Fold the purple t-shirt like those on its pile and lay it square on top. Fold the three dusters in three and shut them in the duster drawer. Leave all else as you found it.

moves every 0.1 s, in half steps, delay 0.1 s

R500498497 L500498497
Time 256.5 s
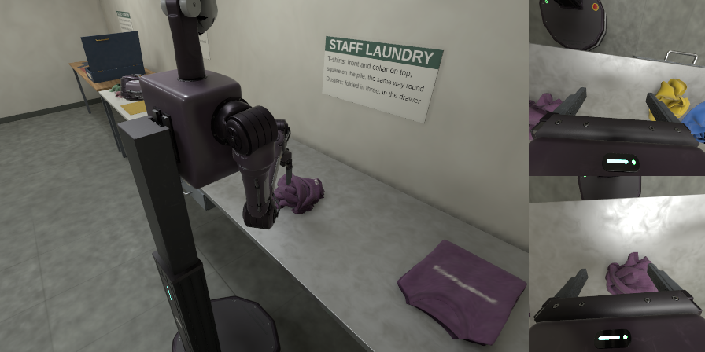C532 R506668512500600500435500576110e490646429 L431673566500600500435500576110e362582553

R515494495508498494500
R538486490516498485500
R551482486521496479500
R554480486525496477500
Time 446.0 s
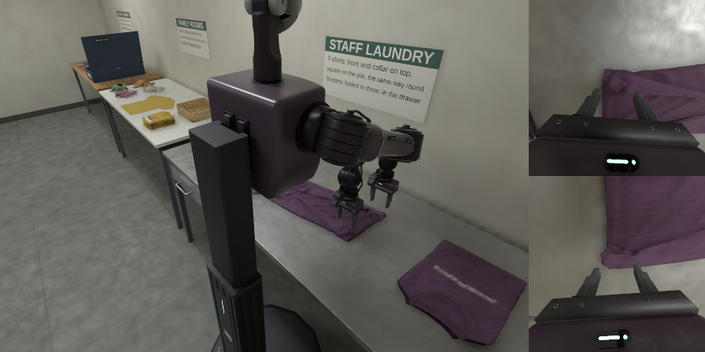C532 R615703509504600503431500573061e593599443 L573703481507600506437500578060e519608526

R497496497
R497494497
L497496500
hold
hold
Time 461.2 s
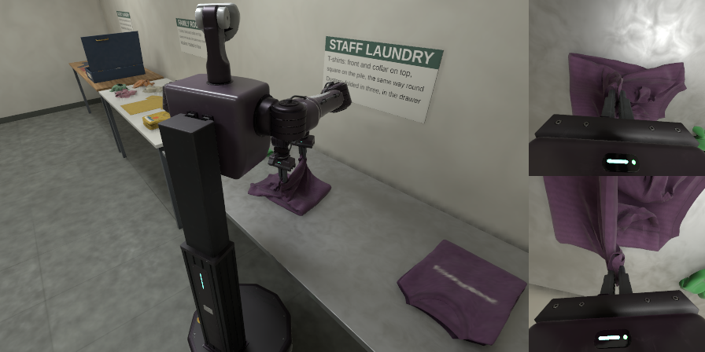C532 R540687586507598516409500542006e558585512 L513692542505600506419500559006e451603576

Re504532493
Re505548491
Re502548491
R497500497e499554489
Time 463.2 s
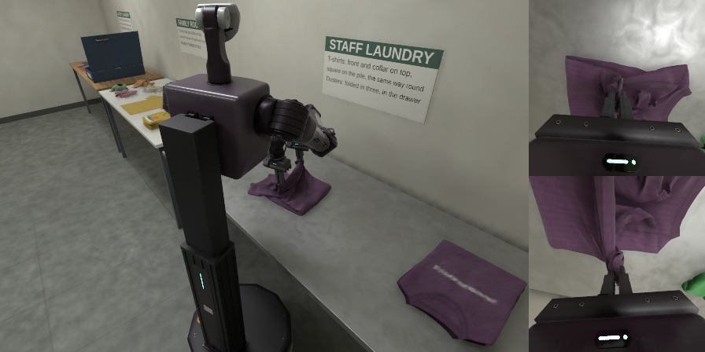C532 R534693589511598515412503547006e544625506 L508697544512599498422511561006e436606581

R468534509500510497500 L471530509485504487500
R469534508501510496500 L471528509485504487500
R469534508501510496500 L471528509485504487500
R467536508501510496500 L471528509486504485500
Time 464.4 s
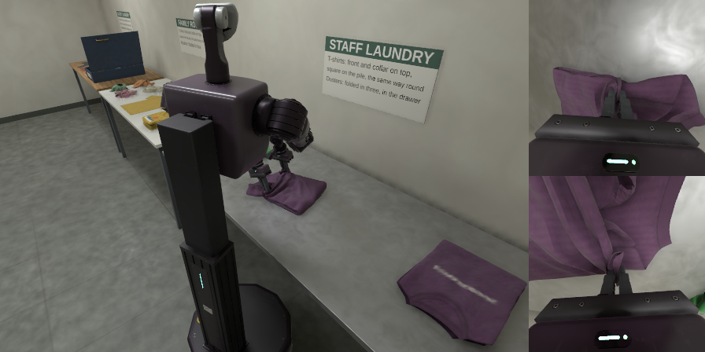C532 R519711595519597511421509561006e527624513 L494712551531591472432542560006e409611581

hold
hold
L500500497
R500498497 L498500499
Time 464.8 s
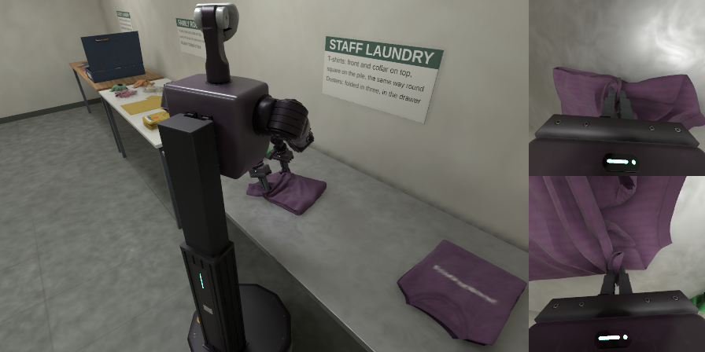C532 R519711595519598511421509561006e527624513 L494712551531591472432542560006e409611581

R496498502 L492500503
R492496503503500500527 L487498510500500500529
R490494502506500502500 L487498510
R493494502506500505500 L489498506
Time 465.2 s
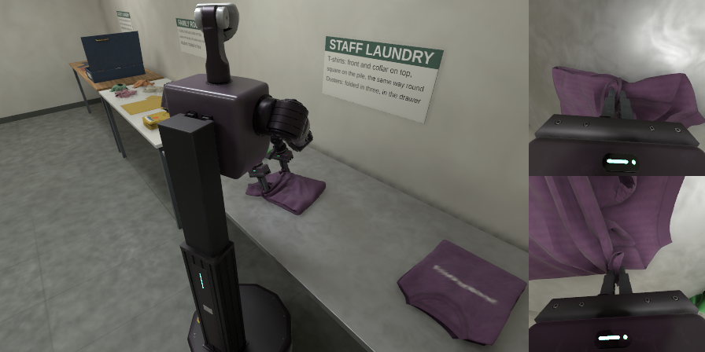C532 R518711596519597512421508561006e526624514 L492712552531591472432542560006e407610581

R495496503508500507500 L493500505
R495496503508500507500 L493500505
R493494502508500507500 L490498505
R493488502506500505505 L490490505500500500505
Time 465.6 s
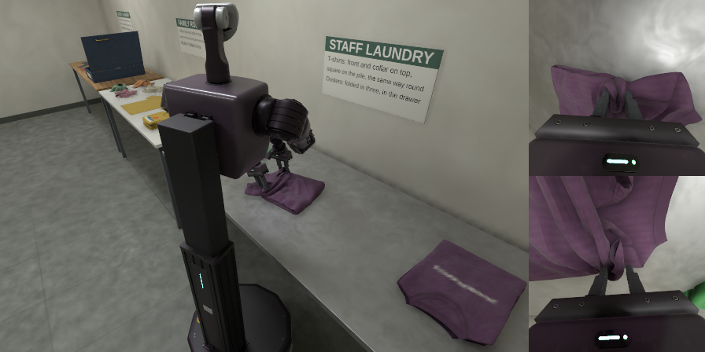C532 R516711598515597517421502561033e528626512 L490712554531591472432542560033e405610581

R494474500505500504500 L493474505
R497460500503500503500 L493460505
R500456497503500503500 L490454505
R498456499 L492454503e486472507
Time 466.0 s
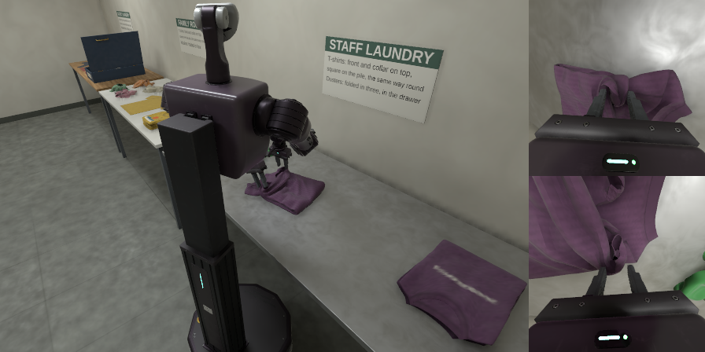C532 R515706599512597520421497561038e531627510 L488708556531591472432542560038e402607582

R497456497502500501500e505488507 L493454505
R506458490502500501517 L496458499502504501517
R534470466499496502500 L504468483506508505500
R555480445496492502500 L513478469511512509500
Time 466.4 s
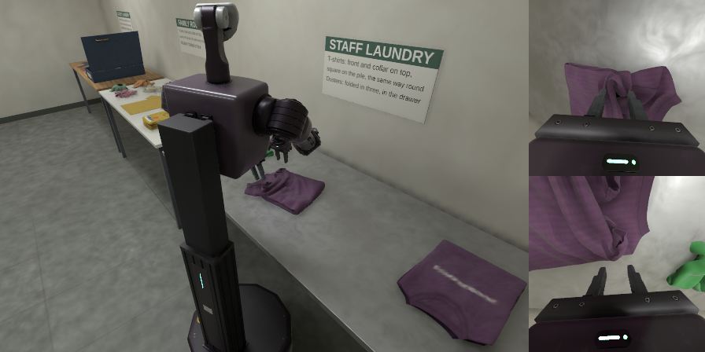C532 R515696598511597522421495561038e534626509 L486698557531591472433542561038e399601583

R566482435494490500500 L519480463512514510500
R565482434494490500500 L517480465512514510500
R561482439494492500500e556494472 L512482465512514510500
R559482440494492500500e586456479 L512482465512516510500
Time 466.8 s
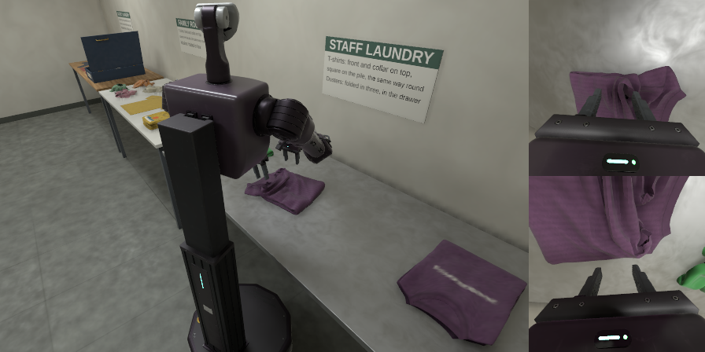C532 R528692586509598520417496556055e544631500 L490693550522595477437532571055e408600585

R561482439494490500500e597434476 L512482465512516510500
R563484436492490501500e586438468 L515480468511514509500
R565482434493492502500e571446463 L514480465511514509500
R563482436494492500500e565444458 L514480465512514510500
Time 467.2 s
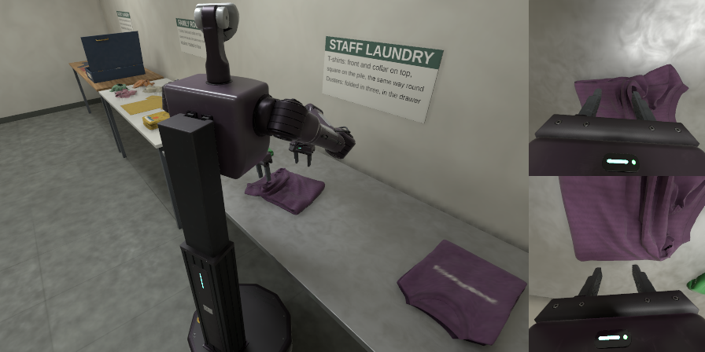C532 R542688571508598516413499549055e566618490 L492689542512598485444519581055e424598585

R561482439494490500500e559440459 L514480465512514510500
R550484448494492500500e546448465 L512484471512512508500
R526490470e521472481 L505490485
L498496496
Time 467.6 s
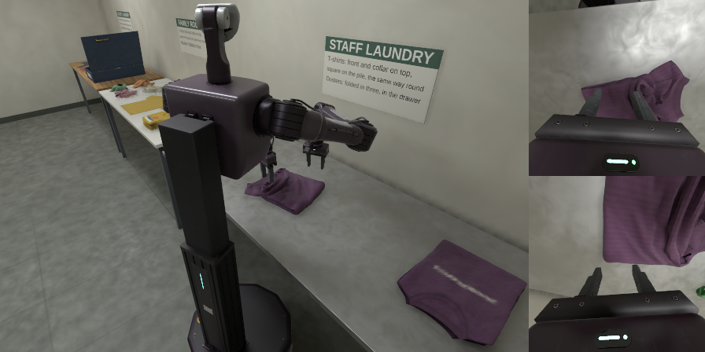C532 R554685560507599514410500544055e575609483 L495686536505600492451509587055e436596584

hold
hold
hold
hold
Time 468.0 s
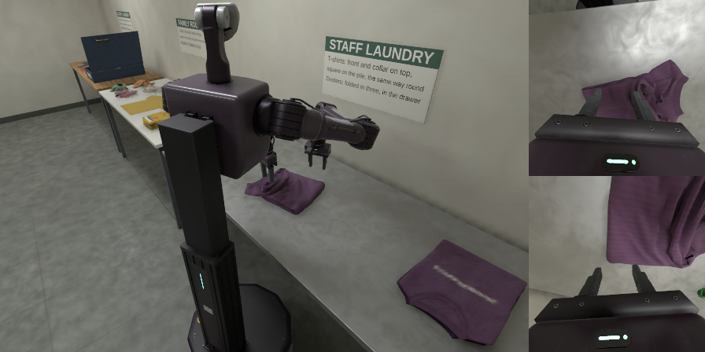C532 R554685559506599513410500544055e576608482 L495685536505600493451509587055e437596583

hold
R498500499
hold
hold
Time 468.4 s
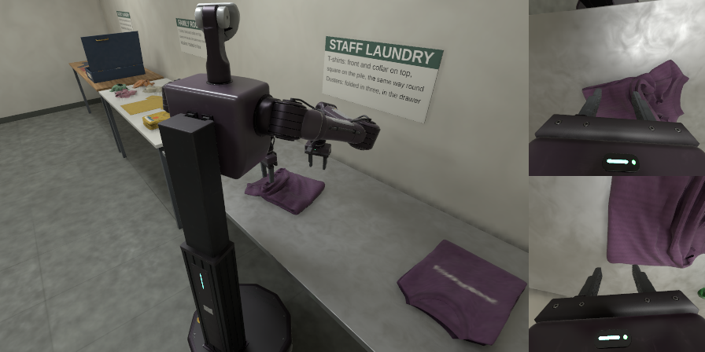C532 R555685559506599513410500544055e576608482 L496685535505600493451509587055e437596583

hold
R500500500500484500500e503488505 L503502497
R502500501498468499500e508474507 L510504495502498501500
R503500500498464499500e506472508 L514504493502496501500
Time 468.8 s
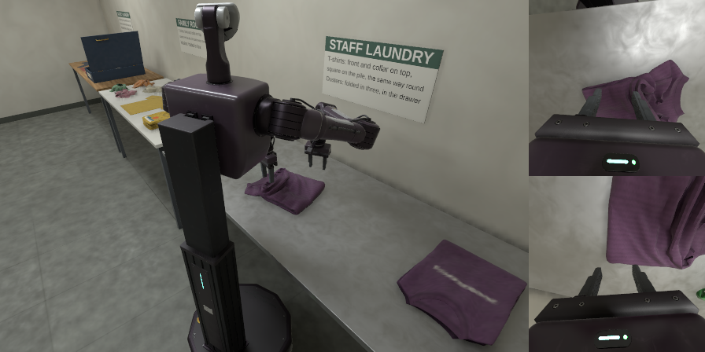C532 R554686559506599513408500540055e576607482 L496685535505600493451509587055e437596583

R503502500497466500500e505474507 L514504493502494501500
R501502498497466500500 L512506495
R500502500498464499500 L511506496502496501500
R501502498498464499500 L511504496502496501500
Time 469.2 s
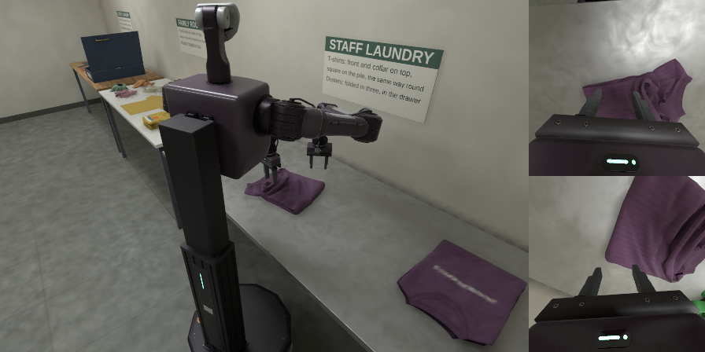C532 R555686560503599513401501514055e578602483 L499687534504600494448507585055e441597582

R501502498500466500500 L511504496502496501500
R500502500500466500500 L511504494502496501500
R502502501498464499500 L512506495503496500500
R502502501498464499500 L512506495503496500500
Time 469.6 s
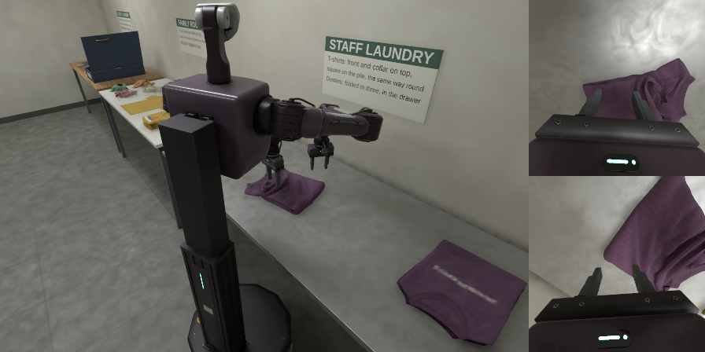C532 R556687560500599512401501487055e578601483 L502688533502600495445506584055e445598580

R501502498497466500500 L511504496502496501500
R501502498498466499500e497488513 L510504495502496501500
R500502500498464499500 L510506495502496501500
R500502500498464499500 L510506495502496501500
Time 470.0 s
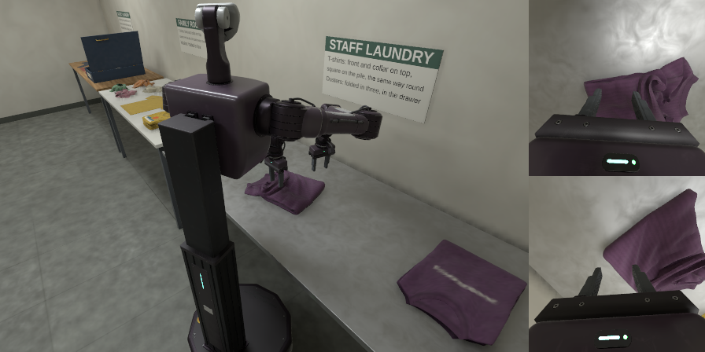C532 R557688560497599510410501457055e578598485 L506690532502600497443504582055e450599577

R501502498498466499500 L511504496502496501500
R501502498498466499500 L512504495503496500500
R501502498498464499500 L512504495503496500500
R501502498498464499500 L510504495502496501500
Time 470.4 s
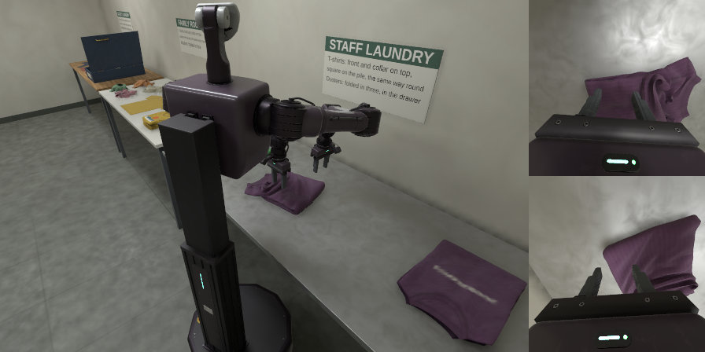C532 R558689560495600508422501437055e577598486 L508691532501600498440502580055e453600576

R502500501498466499500 L511504496502496501500
R503500500498466499500 L511504496502496501500
R501502498497466500497 L512506495502496501497
R501506498498464499500 L511508494502496501500
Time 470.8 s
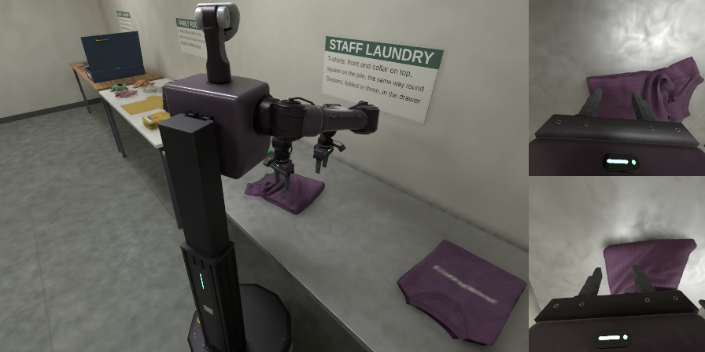C532 R559690560494600505442501419055e577596488 L511692531500600499438501578055e456601573

R501510498500464497500 L512508492501496498500
R501512498500464497500 L514508493501496498496
R502510501501464498500 L515510492500496500500
R502510501501464498497 L515510492500496500500
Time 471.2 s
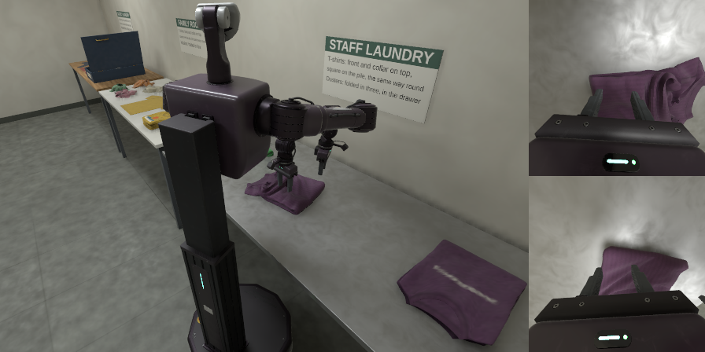C532 R560692560494600502466500406052e575596490 L515694529499600500435500576051e459602571

R502510501501464498500 L513508490498496499500
R503512500501466496500 L513508490498494499500
R503512500501466496500e491492516 L514510493501494498500
R500510500500464497500 L514510493501496498497e517500486
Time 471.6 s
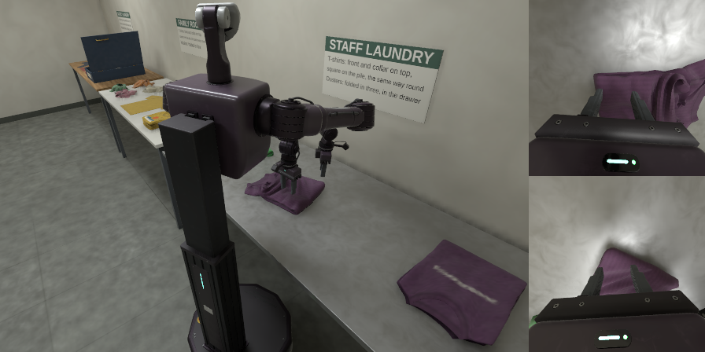C532 R561695560495600502493501400049e574596492 L518697528499600499433500574051e462604568

R500510500501464498500 L514508493500496500497
R501510498501464498500 L514508493500496500497
R503512497500464497500 L513510490500496500500
R502510501500464497500 L513508490500496500500
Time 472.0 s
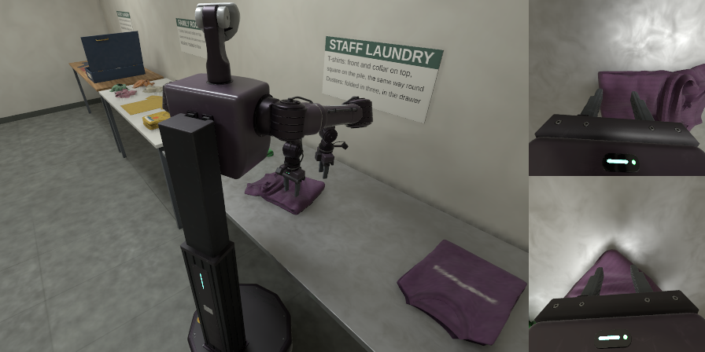C532 R562698561496600501521502402049e573594495 L522699526499600500430500572048e465604565

R502510501501464498500 L512508492500496500500
R503510500501464498500 L512510492501496498500
R501512498500464497500 L515510492501496498500
R500510500500464497500 L515508492500496500500
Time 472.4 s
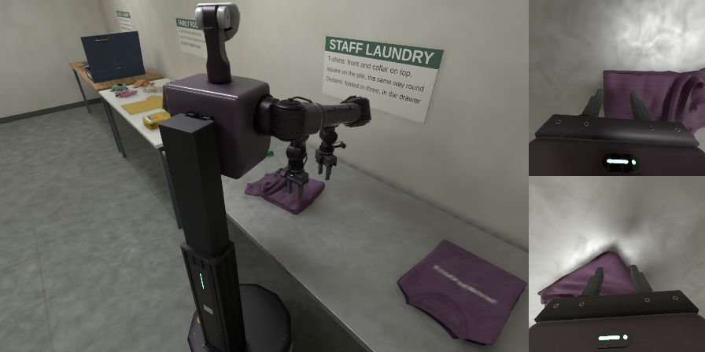C532 R563700561497600500547501412049e572594496 L525701524499600500428500570048e468606561

R502510501501464498500 L514508493498496499500
R504510501503466497500 L512510492498496499500
R503510500500468497500 L512508492500496500500
R499504502501480498500 L508504494
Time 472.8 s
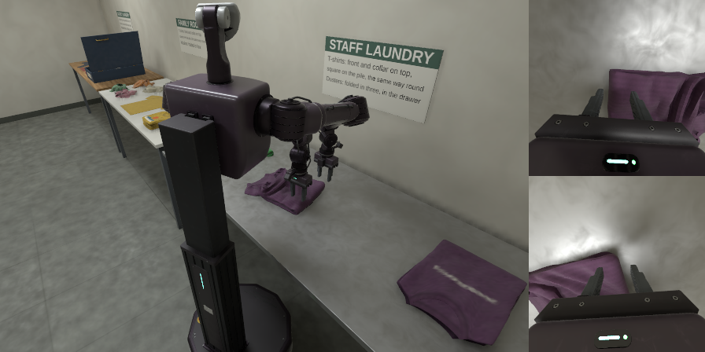C532 R564703561499600500569501428049e570593498 L529704523500600499426500567048e470608558

hold
R498498496500500500500
R497498497
hold
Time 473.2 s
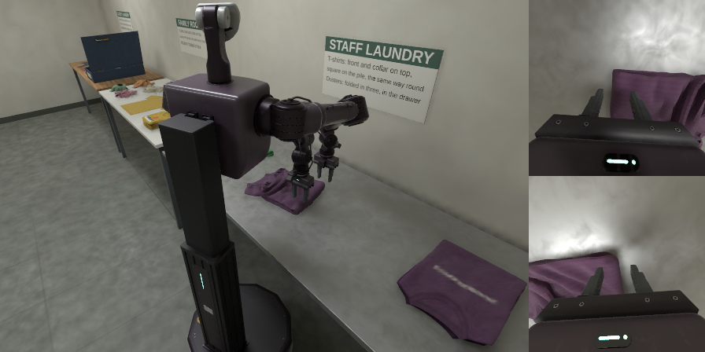C532 R564704561499600500575501434049e570593499 L530705522499600500425500566048e471608556

hold
R496498499 L496498502
R493498499
L496498502
hold
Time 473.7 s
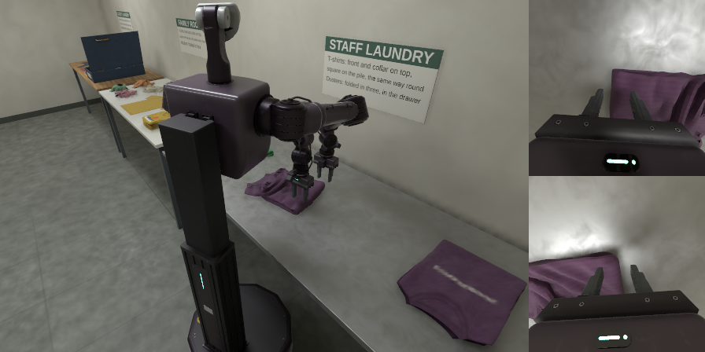C532 R564704561499600500575501434049e570593499 L530705523499600500425500566048e471608557

hold
hold
R494514495506498508497 L497516497501500498497
R488530492514498517500 L495534496501502498500
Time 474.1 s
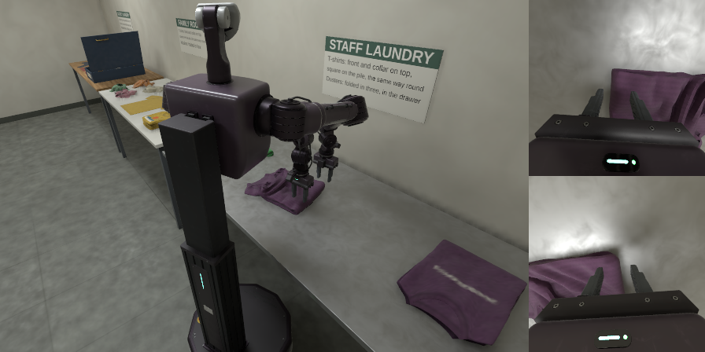C532 R563705562499600501575502434049e570593499 L530705523500600500425500566048e471608557

R485538490519498521500 L495542493501504498500
R488534490518498518500 L497540495e495532485
R491528492511498512500 L497532497500502500500e490534487
R493522499 L494526500e494526489
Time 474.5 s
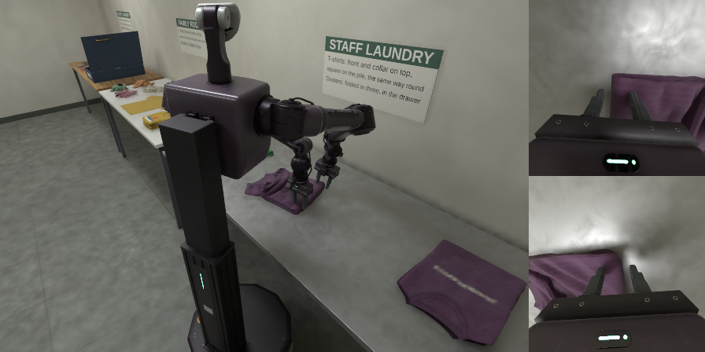C532 R561713559485598513575520437046e574599491 L530714522500600500427500568045e471613554

R496520502 L496522502e494520489
R497522500 L496520502e496518489
R498522499 L498520499e498514487
R500518497 L498520499e498516487
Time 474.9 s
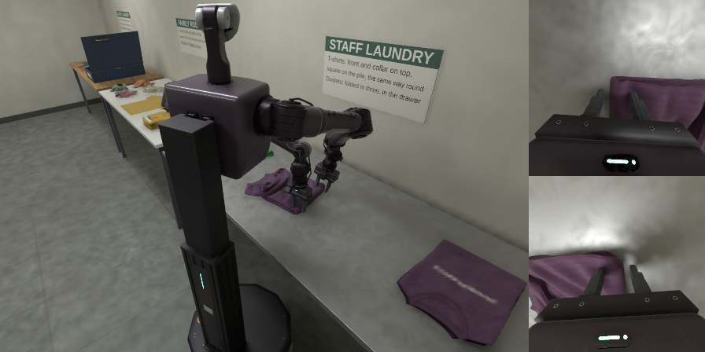C532 R561718560484598513575521437046e573602491 L530719522500600500427500568045e469618552

R500510497 L497512497
hold
hold
hold
R493500502501502498497 L494506500498500499497
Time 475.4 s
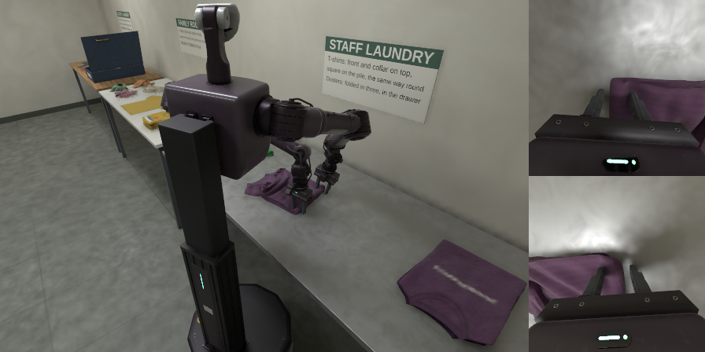C532 R561720560484598513575521437046e572604492 L530721522500600501427499568045e469620550

R492500503 L492508501497500497500e486512504
R492500503 L489508501
R492500506 L486508504
R490500505500500500497 L489508504498500499497
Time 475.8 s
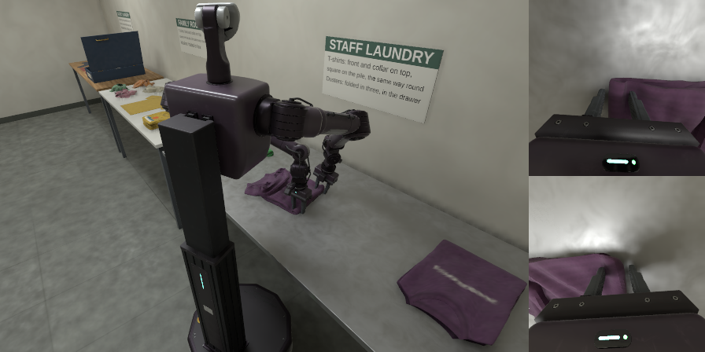C532 R560720561485598514575521437043e572604492 L529721522501600500427500568042e467621551

R492500503 L488508505
R493500502500500500497 L488508505499500502497
R493500502 L488508505
R492502503498500499497 L488508505498500499497
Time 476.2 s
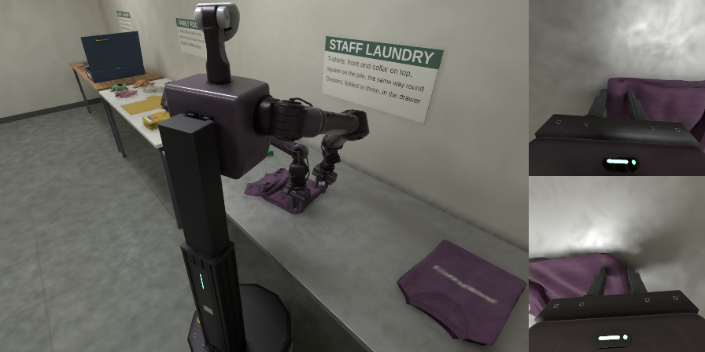C532 R559721562484598514575521437037e571605493 L528721523500600500427500569036e466621552

R493502505 L486508507
R495500503500500500497 L490508505500500500497
hold
R498502499500500500497 L494508500500500500497
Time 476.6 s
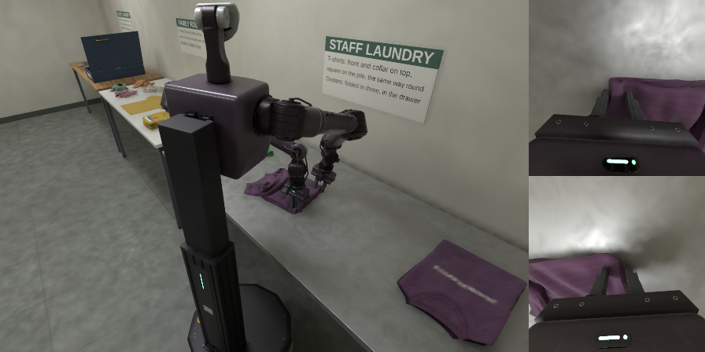C532 R558721562484598514575521437031e570605494 L527721524501600500427500569029e465621553

hold
R498500499500500500497 L494508500498500499497
hold
R500502497498500499497 L496508499497500500497
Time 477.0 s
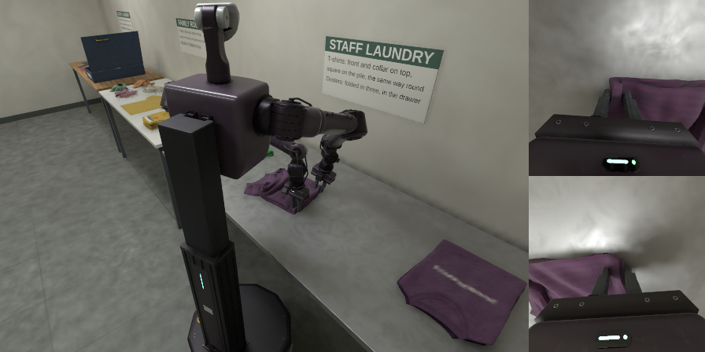C532 R558721563484598514574521437026e570605494 L527721524501600500427500569024e465621553

hold
R498502496500500500497 L496508499500500500497
hold
R500502497500500500497 L496508499498498499497
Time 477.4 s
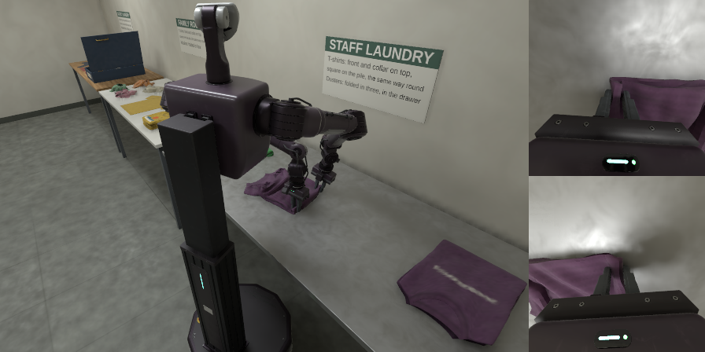C532 R558721562484598514574521437022e570605494 L527721524500600500427500569020e465621553

R498502499
R498502499498500499497 L496508499498500499497
hold
R498502496498500499497 L497508497500500500497
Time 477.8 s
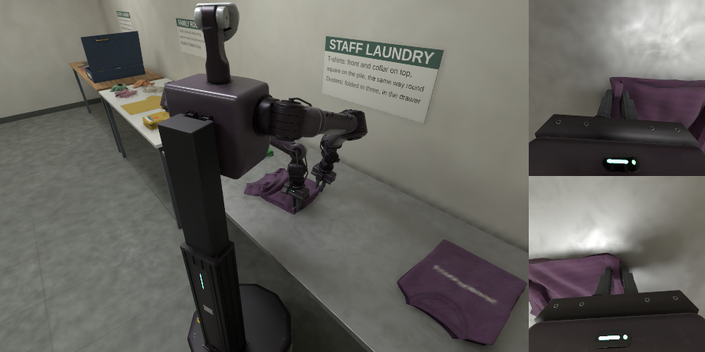C532 R558720563484598514575521437018e570605494 L527721524501600500427501568016e465622553

hold
R498502499500500500497 L496506499498500499497
R498502499
R497502497500500500497 L496506499499500502497
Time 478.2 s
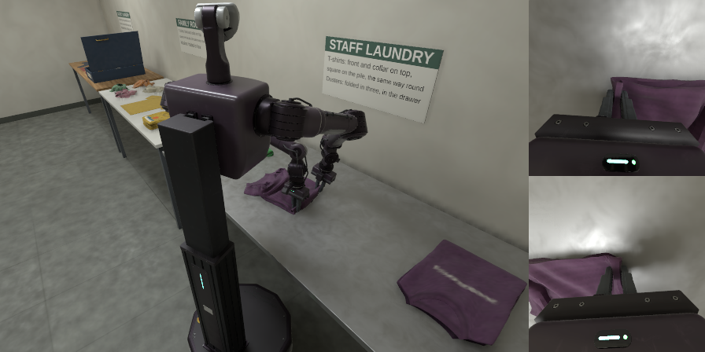C532 R558720563484598514574521437016e570605494 L527721524501600500427501568013e465622553

hold
R498504499501500498497 L496506499500500500497
hold
R497504497498500499497
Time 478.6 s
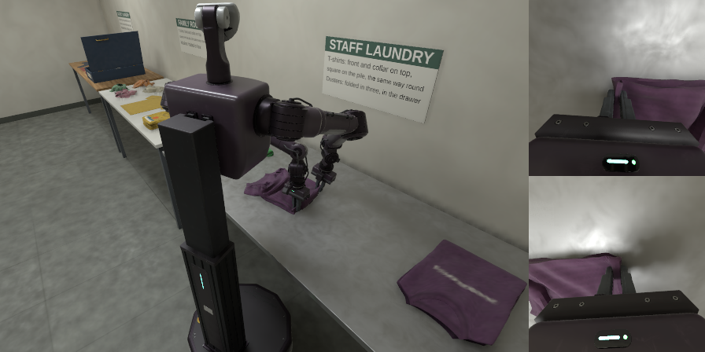C532 R558720562484598514575521437014e570605494 L527721524500600500427500568010e466621553

hold
R498504499498500499497 L494506500498500499497
L494506500498500499507
R500504497500500500500 L494506500500500500507
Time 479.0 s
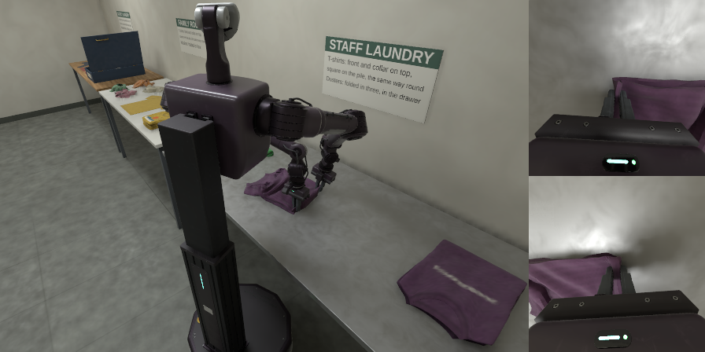C532 R558720563485598514575521437013e570605494 L527721524501600499427501568009e465622553

hold
hold
R497504497
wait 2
R498504499498500499497
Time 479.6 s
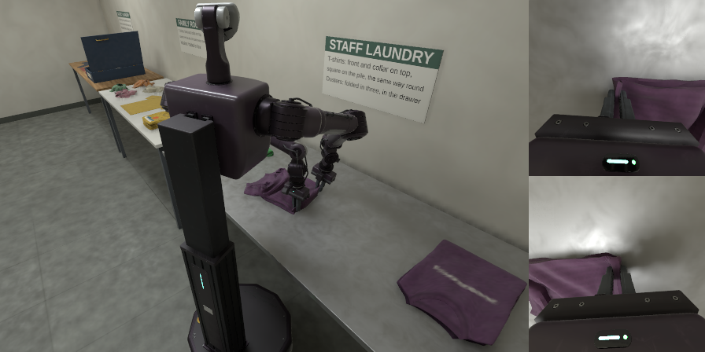C532 R558720562484598514574521437013e570605494 L527721524501600500427501568009e465622553

hold
hold
R493484502 L488486505
R486464507 L482468511
